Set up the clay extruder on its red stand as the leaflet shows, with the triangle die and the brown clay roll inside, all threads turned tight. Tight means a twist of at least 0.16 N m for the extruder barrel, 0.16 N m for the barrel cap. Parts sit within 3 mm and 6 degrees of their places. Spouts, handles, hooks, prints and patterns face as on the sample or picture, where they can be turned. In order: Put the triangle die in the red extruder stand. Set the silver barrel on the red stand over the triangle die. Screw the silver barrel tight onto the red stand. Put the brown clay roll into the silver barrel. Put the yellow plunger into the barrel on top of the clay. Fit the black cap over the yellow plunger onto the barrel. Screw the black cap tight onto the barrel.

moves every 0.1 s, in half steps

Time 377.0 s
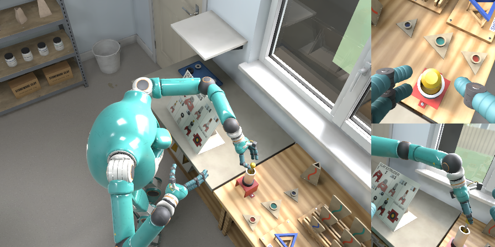C551 R506808433545507589586470458126t500425646i512574647m488574647e441867372 L581854472547583469447498415053t500536646i512466647m488466647e531813561

L446434543476460521500i500490500
L430442557466442531500m500496500
L421454566462428538500
L418466569459420541500
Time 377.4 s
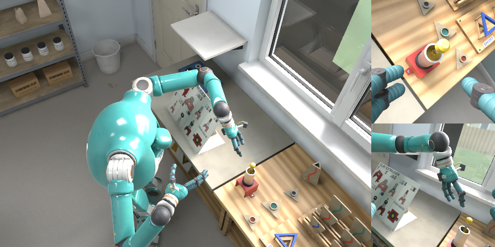C551 R506808433545507589586470458126t500425646i512574647m488574647e441867372 L566842485542585469494468405065t500541646i512460647m488460647e529808574

L418474569458418543500
L420478568460418544500
L420480568465418543500
L423480565467420542500
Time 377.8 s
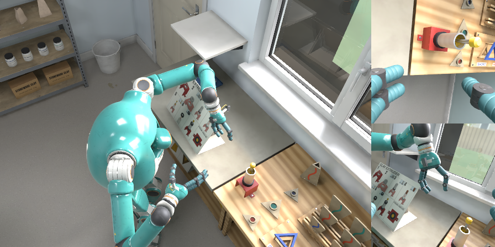C551 R506808433545507589586470458126t500425646i512574647m488574647e441867372 L550837498536588468552453428065t500541646i512459647m488460647e524808589

L432480559470428539500
L447482545477444530500
L465486530484462522500
L480494515492480512500
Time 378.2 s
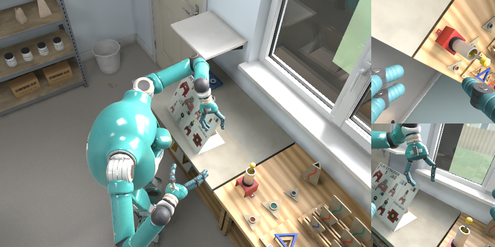C551 R506808433545507589586470458126t500425646i512574647m488574647e441867372 L538833509529590467586460468065t500541646i512459647m488460647e519807598

hold
L500500500
hold
hold
B499502502
